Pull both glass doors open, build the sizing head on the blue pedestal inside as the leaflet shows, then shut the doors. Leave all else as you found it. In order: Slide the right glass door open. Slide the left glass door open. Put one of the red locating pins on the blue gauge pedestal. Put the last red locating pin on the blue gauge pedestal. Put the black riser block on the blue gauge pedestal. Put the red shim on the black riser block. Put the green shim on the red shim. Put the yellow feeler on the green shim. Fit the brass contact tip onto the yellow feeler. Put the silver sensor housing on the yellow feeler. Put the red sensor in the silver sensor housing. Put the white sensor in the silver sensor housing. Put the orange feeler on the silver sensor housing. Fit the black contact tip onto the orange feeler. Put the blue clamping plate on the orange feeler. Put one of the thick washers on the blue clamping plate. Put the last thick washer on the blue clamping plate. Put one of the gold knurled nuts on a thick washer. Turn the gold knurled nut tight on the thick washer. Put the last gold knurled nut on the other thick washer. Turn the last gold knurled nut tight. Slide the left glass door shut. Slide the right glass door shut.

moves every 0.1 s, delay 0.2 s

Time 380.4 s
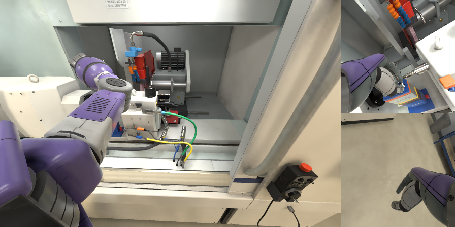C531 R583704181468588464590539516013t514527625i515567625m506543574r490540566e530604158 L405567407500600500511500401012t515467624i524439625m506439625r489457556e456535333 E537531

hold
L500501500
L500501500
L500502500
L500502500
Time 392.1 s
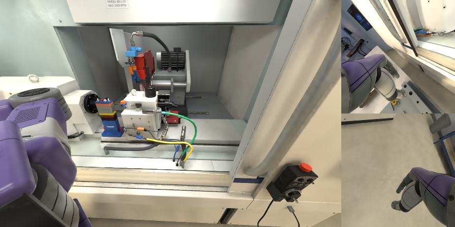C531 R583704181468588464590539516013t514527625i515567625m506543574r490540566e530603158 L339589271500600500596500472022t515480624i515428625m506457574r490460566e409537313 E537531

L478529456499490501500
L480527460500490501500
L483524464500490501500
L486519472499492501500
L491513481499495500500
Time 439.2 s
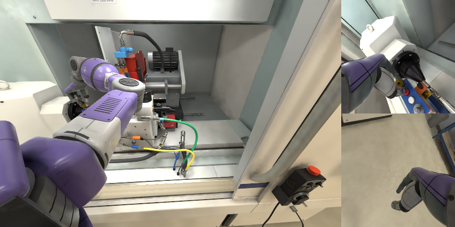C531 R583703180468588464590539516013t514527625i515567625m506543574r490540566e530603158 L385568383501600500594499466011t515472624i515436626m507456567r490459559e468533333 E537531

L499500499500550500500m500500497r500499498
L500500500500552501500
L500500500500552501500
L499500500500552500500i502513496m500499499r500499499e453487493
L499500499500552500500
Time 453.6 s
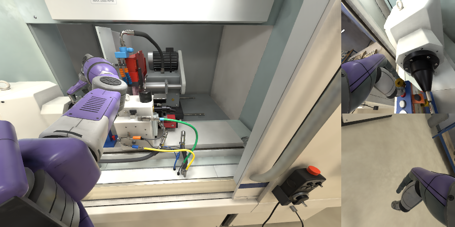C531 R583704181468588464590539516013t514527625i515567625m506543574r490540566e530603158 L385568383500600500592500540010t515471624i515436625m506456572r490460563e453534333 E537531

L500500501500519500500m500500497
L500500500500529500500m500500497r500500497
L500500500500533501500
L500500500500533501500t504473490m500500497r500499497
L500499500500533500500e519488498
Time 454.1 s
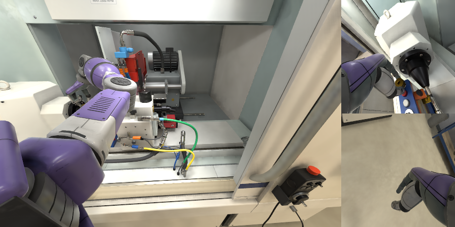C531 R583703181468588464590539516013t514527625i515567625m506543574r490540566e530603158 L385568383500600500600500507010t514471624i516436626m506456567r490460559e464534333 E537531

L500499501500533500500m500500497
L500500501500532500500m500500497r500499499
L501500501500533500500
L501500500500533500500e495474497
L501500500500533500500t504473490m500499499r499499499
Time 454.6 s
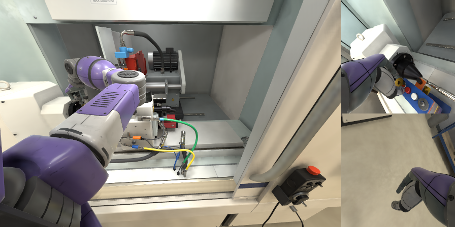C531 R583704181468588464590539516013t514527625i515567625m506543574r490540566e530603158 L385569383500600500587500451010t515471624i516436626m506456563r490458557e469527333 E537531

L501499500500532500500
L501499500500533500500
L501500500500533500500
L501500500500533500500
L501499500500533500500e469488495
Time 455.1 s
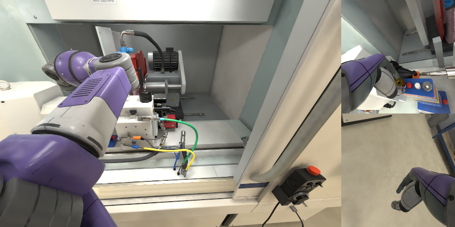C531 R583704181468588464590539516013t514527625i515567625m506543574r490540566e530603158 L385569383500600500547500412010t516471624i516436626m506455562r489457556e461516331 E537531

L501499500500534500500
L502500500500533499500
L502500500500533499500
L502499500500532500500
L502499499500533500500t500473490
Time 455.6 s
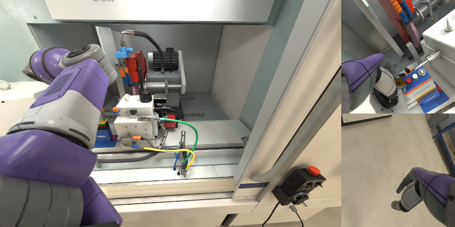C531 R583704181468588464590539516013t514527625i515567625m506543574r490540566e531603158 L385569384500600500490500400010t518471624i516436626m506455562r489457556e445514328 E537531

L502500499499533500500
L502499499499526499500
L502499498500513499500t498473490
hold
hold
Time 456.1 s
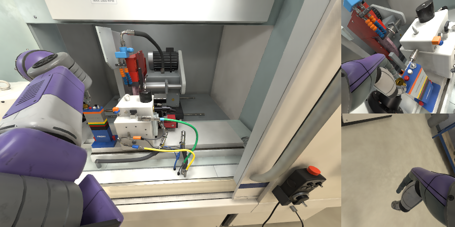C531 R583704181468588464591539516013t514527625i515567625m506543574r490540566e531603158 L385569384500600500447500415010t520471624i515436626m506455562r489457556e430518324 E537531

L501499499500500500500t496473490i505529488
hold
hold
hold
L501500500500500500500
Lt495473489i505529487
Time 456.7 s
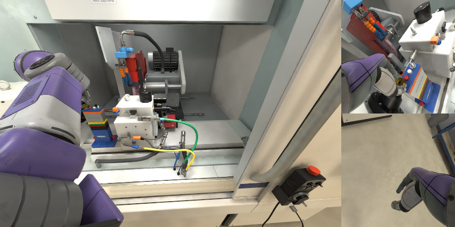C531 R583704181468588464591539516013t514527625i515567625m506543574r490540566e530604158 L385569384500600501447501415010t519471624i515436626m506455562r489457556e429518324 E537531

hold
hold
L500500500500500500500
hold
Lt494473489
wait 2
L501500499499500500500t496485495i503517494
L502500499498497500500t500499500i500502500
L502500499498481500500t500501500i500499500
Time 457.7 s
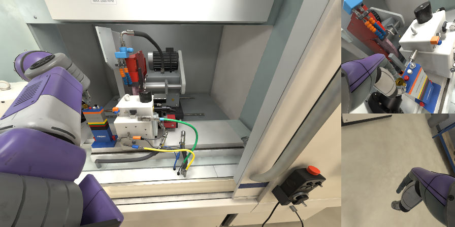C531 R583704181468588464590539516013t514527625i515567625m506543574r490540566e530604158 L385569384500600501448501415010t518471624i515436626m506455562r489457556e429518324 E537531

L502499499499464500500t500502500i500499500
L502499499500452500500t501502500i500499500
L501500500500449500500t501502500i500498500e555495511
L499501499499449501500t499504500i500495500m500500502r500501503
L499500499499448501500t498503500i500496499m500501507r501502506
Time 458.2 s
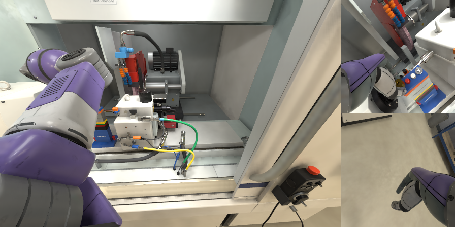C531 R583704181468588464590539516013t514527625i515567625m506543574r490540566e530604158 L386568384501600500505500400015t519474624i515433626m506455562r489457556e449515329 E537531

L499500500500449501500t497502500m500501506r501503507
L500500500500450501500m500500506r500502506
L500500500500449501500m500500505r500501504
L500500501500448501500t499500500m500501505r500500503
L499500501500448500500
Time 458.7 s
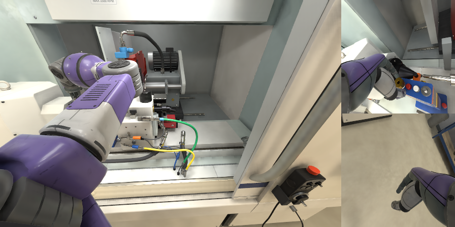C531 R583704181468588464590539516013t514527625i515567625m506543574r490540566e530604158 L386569383501600500582499442020t516477624i515429625m507456570r490460564e469525332 E537531

L499500500499449500500
L499500500499452500500
L499500500500453501500
L499500500500466501500
L499500499500484500500
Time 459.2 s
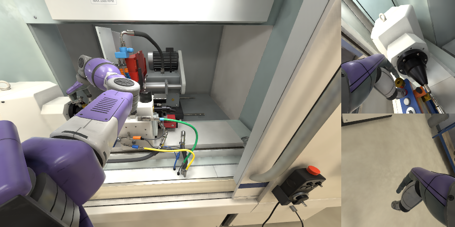C531 R583704181468588464590539516013t514527625i515567625m506543574r490540566e530604158 L386569384500600500597500526019t515477624i515429625m507457573r490460566e458535333 E537531

hold
L501500500
hold
hold
Lt500497500i500502500
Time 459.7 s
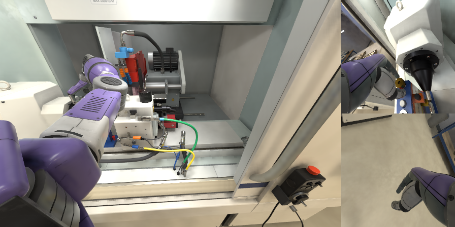C531 R583704181468588464590539516013t514527625i515567625m506543574r490540566e530604158 L386569383500600500592500539019t515477624i515429625m507457573r490460566e453534333 E537531

Lt500495500i500504500
hold
Lt500496500i500504500
Lt500496500i500504500
Lt499500500i500499500
Lt501490497i502510497m500500499r500500499
Lt502479493i503520493m500500497r500500497
L500500500500502500500t503473490i504526490
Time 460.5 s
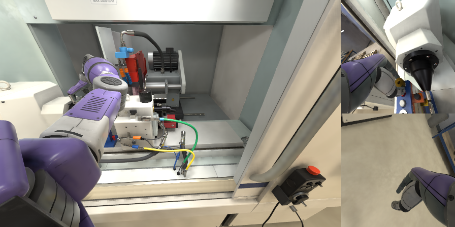C531 R583704181468588464590539516013t514527625i515567625m506543574r490540566e530604158 L386569383500600500592500539011t515471624i516434625m507457573r490460565e453534333 E537531

L500500500500514500500m500500497r500500497e520501502
L500500500500525500500t503474490i504525491m500500497r500500497
L500499500500532501500m500500497
L500500501500532501500m500500497r500500497
L500500501501533500500t498475490m500500497r500499497e522489499
L500500501501533500500
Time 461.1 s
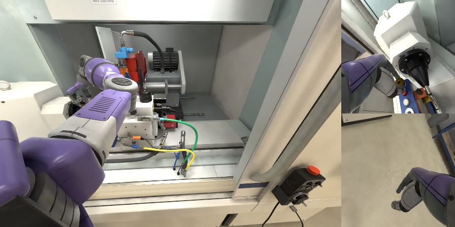C531 R583704181468588464590539516013t514527625i515567625m506543574r490540566e530604158 L386569383500600500600500506008t520469624i515435625m507457568r490460561e465534334 E537531

L500500502500533500500t495475490i505525490m500500497r500499498
L500499502500532500500
L500499502500524500500t493476491i504526490m500499498r500499498
L499499499500515501500
L498499497500511501500t497477491i498521491m500498499r500499499
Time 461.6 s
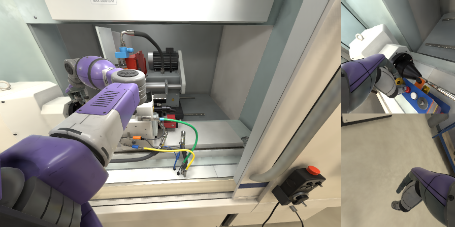C531 R583704181468588464590539516013t514527625i515567625m506543574r490540566e530603158 L386569384501600500588499452006t519468623i521437625m507457564r490459557e470526332 E537531

L497499496500511500500e495488498
L496499496499511499500
L496499494499512500500
L496499494499519500500
L496499494500527500500
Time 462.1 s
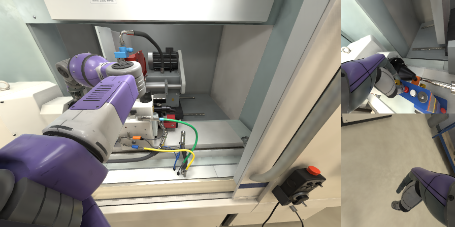C532 R583704181468588464590539516013t514527625i515567625m506543574r490540566e530604158 L387569385501600500575500434006t517467623i515438624m507455563r490458556e468521331 E537531

L495499495500532500500
L496499495500533500500
L496499496499533500500t491480491i504523490r500499500e468487495
L494499496499533500500t496478491i504523491e465489494
L493499496500532500500
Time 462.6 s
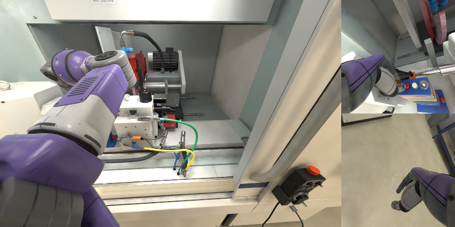C531 R583704181468588464590539516013t514527625i515567625m506543574r490540566e530604158 L387569384500600500535500406001t522463622i516439624m507455563r490458556e457514330 E537531

L492499495500532500500
L492499495500532500500t495485494i504519492
L492500495499532500500
L493500495499532500500
L493500495499530500500t492491496i504521490
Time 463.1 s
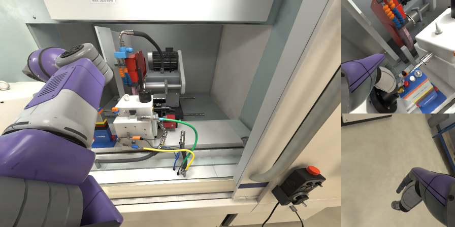C531 R583704181468588464590539516013t514527625i515567625m506543574r490540566e530603158 L387569384500600500478501402000t526449618i516444623m507455563r490457556e440514327 E537531

L493500494499518500500
hold
hold
L494500495499500500500
hold
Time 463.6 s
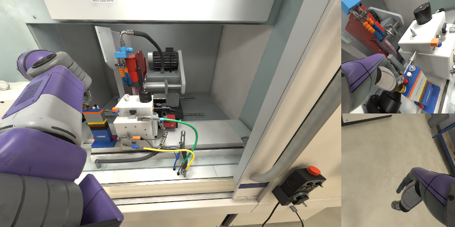C532 R583704180468588464590539516013t514527625i515567625m506543574r490540566e530603158 L387569384500600500447500415000t527446617i517444624m507455563r490457556e430518324 E537531

hold
L492500494499499500500t493495497
L491500493499495500500t491504502i501513495m500501503r500501502
L491501493499479500500t491520506i499497500m500503505r500501505e522488505
L492501494498462500500t490528508i499487502m499501507r500504508e542484510
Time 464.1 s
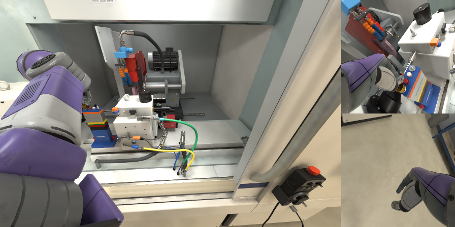C532 R583704180468588464590539516013t514527625i515567625m506543574r490540566e530603158 L387569384500600501447501415000t527446617i517444624m507455563r490457556e430518324 E537531

L493501493498451500500t488532508i499485502m499500505r500502507e552487512
L493501493498449501500t486538508m500500503r500501505e552496511
L492502493498447501500t484541507i499496500m500500502e551504509
L492504492498447500500t482542505m500500502e546513508
L492505492498447500500t481540502m500500502e540521507
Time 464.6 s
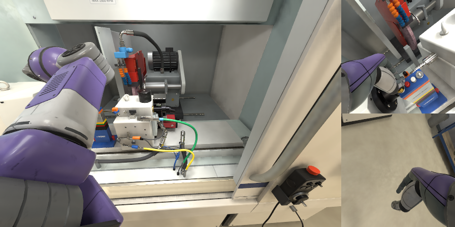C532 R583704181468588464590539516013t514527625i515567625m506543574r490540566e530604158 L387568385501600501514501401000t526457619i515429626m506457570r490460565e454513329 E537531

L498501499500449500500t495504500i500501500m500500502
L501499501500449501500t504486500m500500502
L502500501500449501500t506481501m500500502
L500500501499449501500
L499500500499449500500t502494500
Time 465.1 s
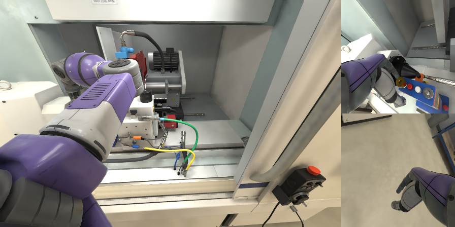C531 R583704181468588464590539516013t514527625i515567625m506543574r490540566e530604158 L385569383501600500587499451027t512485625i515429625m506457573r490460566e469527333 E537531

L499500500500452500500
L499500500500453500500t501499500
L499500499500465500500
L499500499500483500500
hold
